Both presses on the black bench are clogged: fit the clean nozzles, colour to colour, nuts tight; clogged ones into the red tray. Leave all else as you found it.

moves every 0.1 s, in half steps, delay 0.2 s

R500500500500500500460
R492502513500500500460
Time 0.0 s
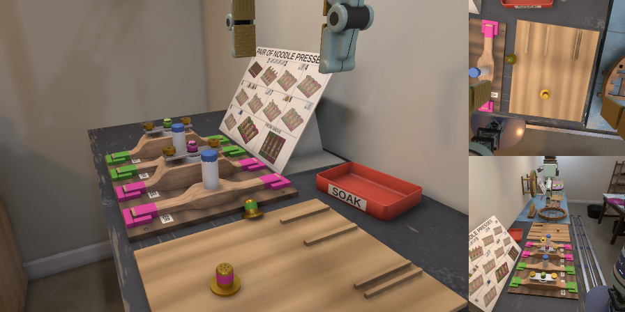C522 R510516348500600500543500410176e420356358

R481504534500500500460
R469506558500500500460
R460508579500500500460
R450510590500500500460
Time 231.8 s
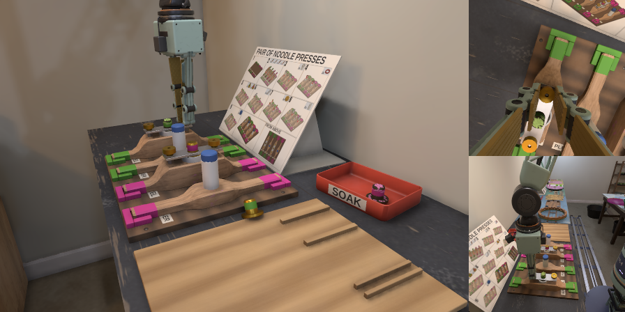C522 R461563472500600500570500428025e420374436

R500500500500420500500
R500500500500420500500
R500500500500420500500
R500500500500420500500
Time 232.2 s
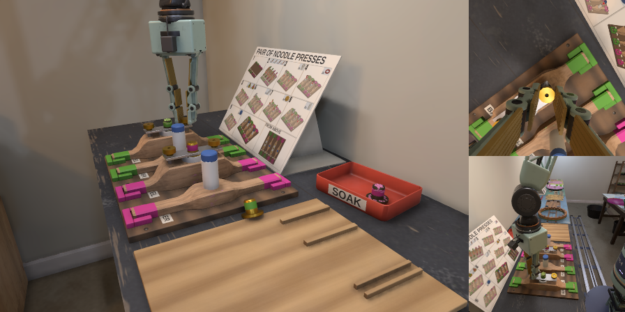C522 R461563472500600500598500482025e420374436

R500500500500420500500
R500500500500420500500
R500500500500420500500
R500500500500420500500
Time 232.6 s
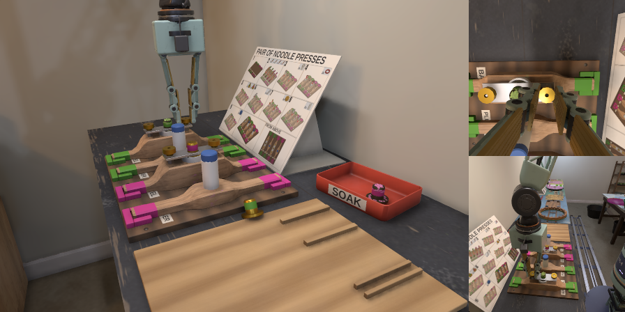C522 R461563473500600500590500543025e420374437

R500500500500420500500
R500500500500420500500
R500500500500420500500
R500500500500420500500
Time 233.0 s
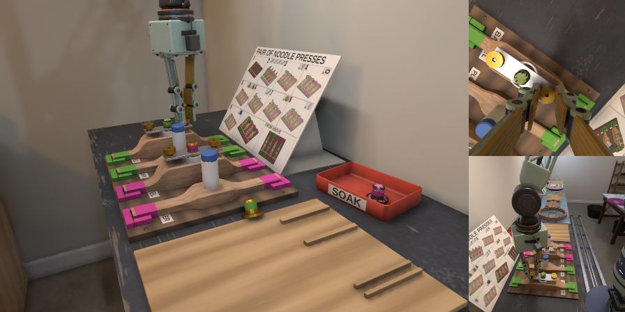C522 R461563473500600500548500588025e420374437

R500500500500420500500
R500500500500422500500
R500500500500428500500
R500500500500440500510
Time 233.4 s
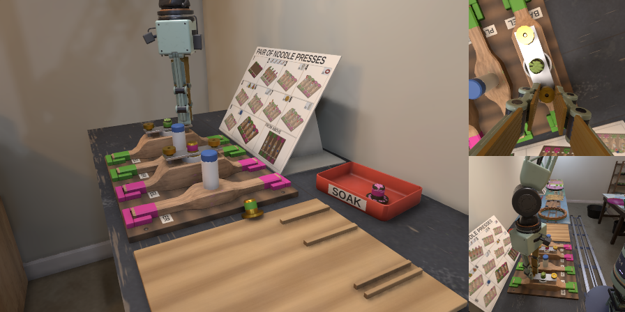C522 R461563473500600500489500599025e420374437

R500500500500466500500
hold
hold
hold
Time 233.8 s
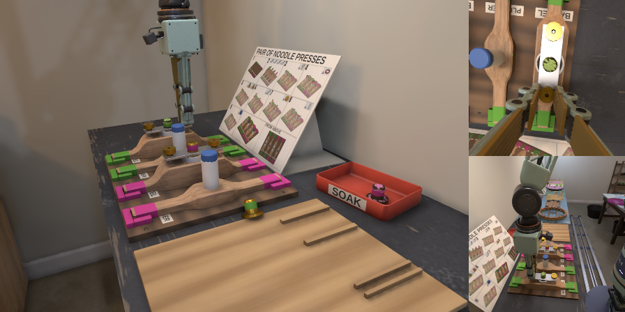C522 R461563473500600500461500592035e420374437

hold
R500500500500504500500
R500500500500524500500
R500500500500550500500
R500500500500566500500
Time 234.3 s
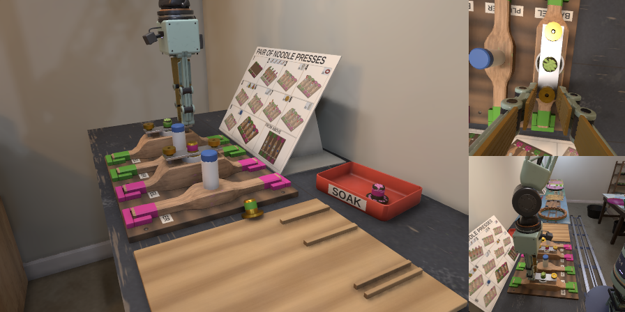C522 R461562473500600500465500593035e420373437

R500500500500574500500
R500500500500578500500
R500500500500578500500
R500500500500578500500
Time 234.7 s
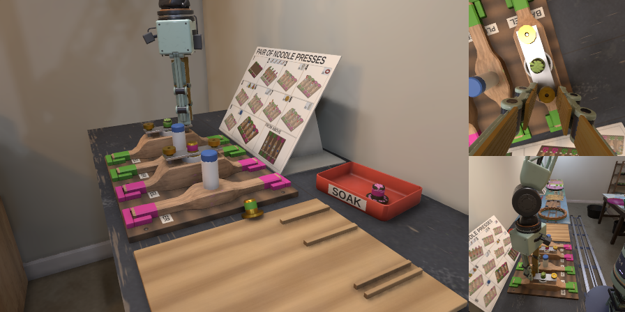C522 R461562473500600500516500599035e420374436

R500500500500578500500
R500500500500578500500
R500500500500578500500
R500500500500578500500
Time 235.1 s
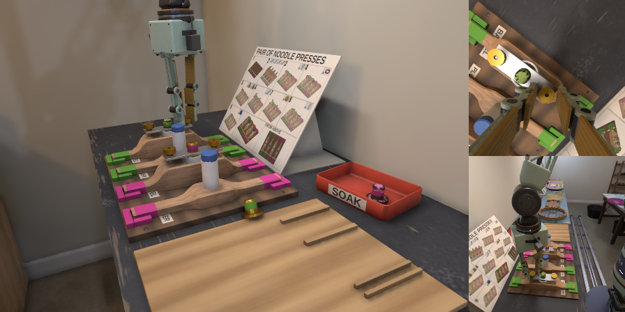C522 R461562473500600500569500572035e420374436

R500500500500578500500
R500500500500576500500
R500500500500576500500
R500500500500578500500
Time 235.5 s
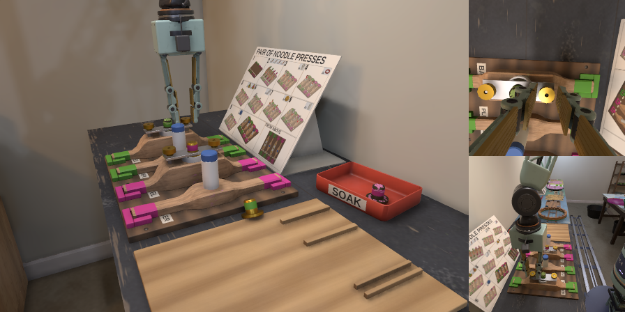C522 R461562473500600500598500520035e420374436

R500500500500578500500
R500500500500576500500
R500500500500578500500
R500500500500578500500
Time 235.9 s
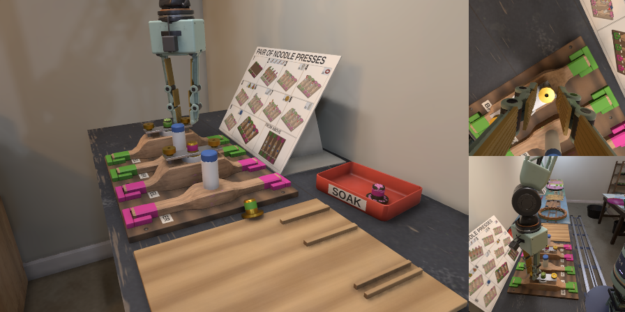C522 R461562472500600500592500461035e420374436

R500500500500578500500
R500500500500578500500
R500500502500578500500
R500500502500576500500
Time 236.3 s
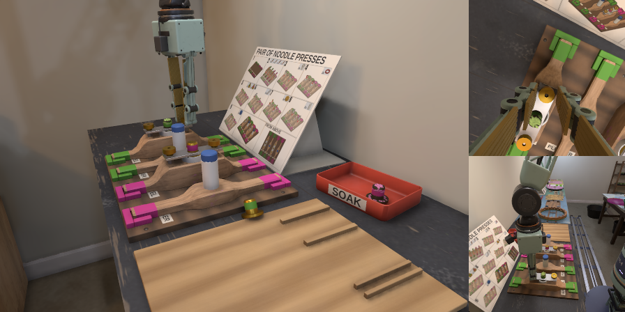C522 R461562472500600500553500415035e420374436

R500502500500576500500
R500502498500578500500
R500500500500578500500
R498498500500578500500
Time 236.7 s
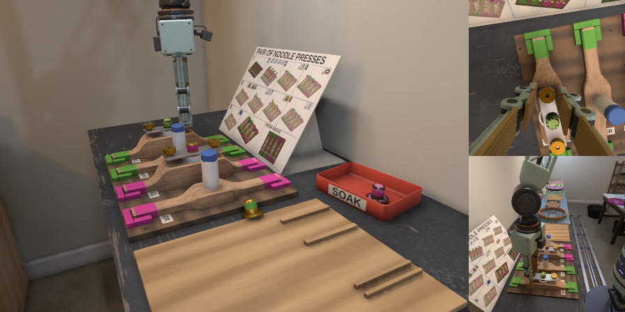C522 R461563473500600500496500400035e420374437

R500500500500578500500
R500500500500578500500
R500500500500576500500
R500500500500576500500
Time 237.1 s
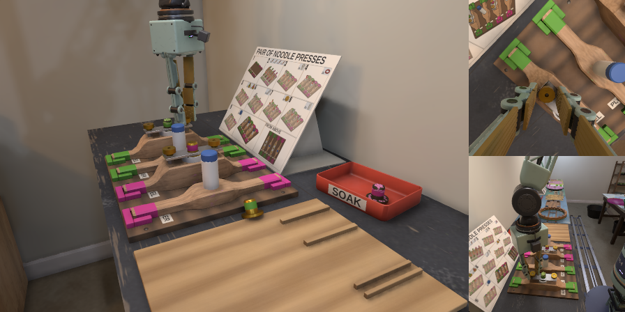C522 R461563473500600500439500420035e420374437

R500500500500578500500
R500500500500578500500
R500500500500578500500
R500500500500578500500
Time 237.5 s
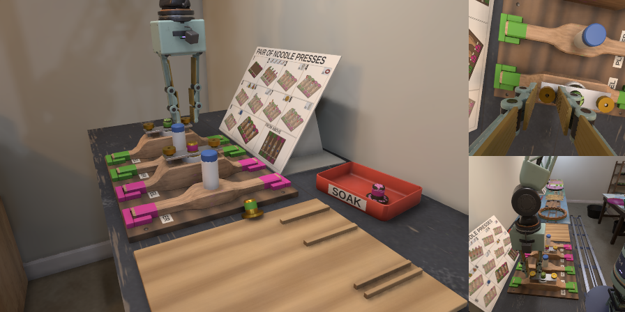C522 R461563473500600500405500469035e420374437

R500500500500576500500
R500500500500568500500
R500500500500558500500
R500500500500534500500
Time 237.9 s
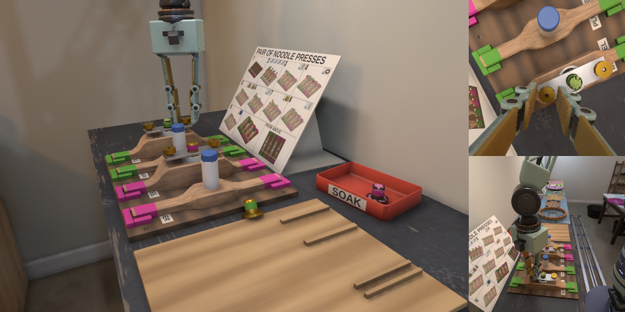C522 R461562473500600500404500527035e420374436

hold
hold
R500500500500500500481
hold
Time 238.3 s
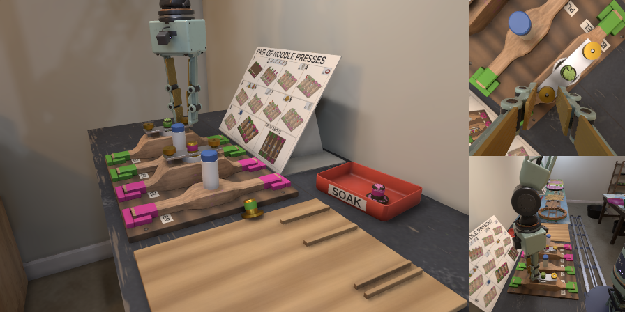C522 R461563473500600500412500547035e420374436

hold
hold
hold
hold
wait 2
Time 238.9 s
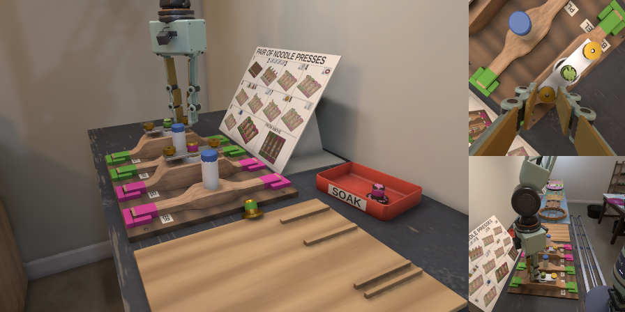C522 R461563473500600500412500547026e420374436

hold
hold
R500500500500474498500
R500500500500446498500
R500500500500432500500
